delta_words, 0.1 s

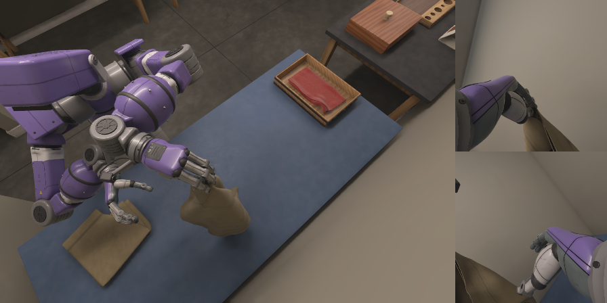R -275 665 114, 94 18 -29, -26 -20 -95, 79, tips 15 0 124, 21 94 125, 4 94 125, -13 94 121. L -64 467 118, 71 64 -29, -59 77 24, 0, tips 11 -50 120, 22 -56 125, 3 -60 127, -13 -52 122. Base. Camera 1059, -3 92 38, 100 3 0

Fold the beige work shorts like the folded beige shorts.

R right 0t500500500i500500500m500500500r500500500 L up 1 open 1t509475485i498521490m501514493r500500500 B500500500
